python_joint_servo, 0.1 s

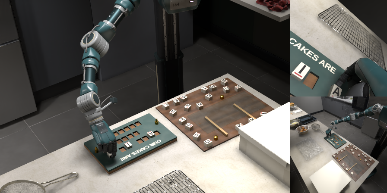R joints 34 53 -32 50 88 -46 -45, 586 -492 37, 1 0 -100, 96 27 1, 16, tips 15 25 125, 15 67 126, 6 45 63, -10 42 56, -22 42 51. Torso joints 888. Base. Camera 1990 -693 1268, -80 21 -57, 30 95 -7
arm.servo_j([0.589, 0.921, -0.566, 0.871, 1.531, -0.804, -0.779])
arm.gripper.move(0.016)
arm.move_thumb(0.015, 0.025, 0.125)
arm.move_index(0.015, 0.067, 0.126)
arm.move_middle(0.006, 0.045, 0.063)
arm.move_ring(-0.010, 0.042, 0.056)
arm.move_little(-0.022, 0.042, 0.051)
torso.move(0.888)
base.move(0.000, 0.000, 0.000)

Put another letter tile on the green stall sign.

arm.servo_j([0.588, 0.924, -0.566, 0.877, 1.530, -0.804, -0.776])
arm.gripper.move(0.023)
arm.move_thumb(0.015, 0.019, 0.125)
arm.move_index(0.015, 0.074, 0.126)
arm.move_middle(0.006, 0.044, 0.067)
arm.move_ring(-0.010, 0.042, 0.059)
arm.move_little(-0.021, 0.040, 0.053)
